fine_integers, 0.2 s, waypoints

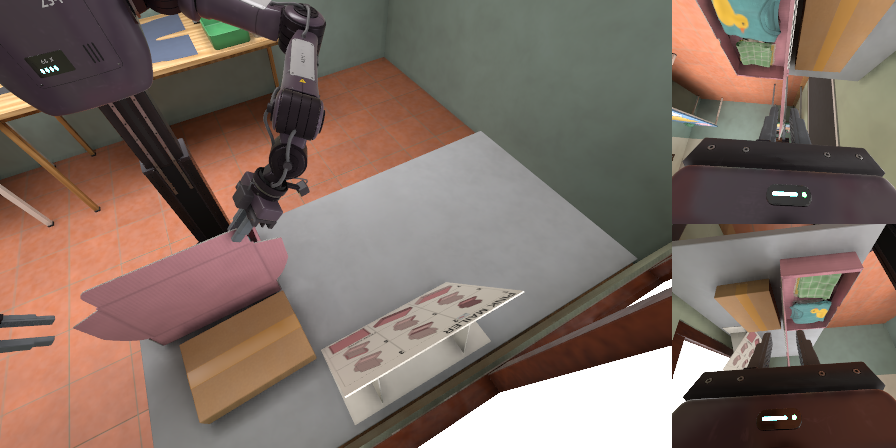R 501 -261 295, 1 64 -77, -100 2 0, 34. L 510 146 350, -2 -71 -71, 100 -2 0, 16. Base. Camera 929 186 885, -51 23 -83, 47 88 -4
50139,-26054,29527,-17971,18331,6580,3418,50953,14556,34970,17816,17461,-7401,1636,0,0,0

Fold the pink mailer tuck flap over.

50180,-26018,29534,-17970,18336,6578,3418,50819,13038,33570,17835,17454,-7186,1035,6,57,-7
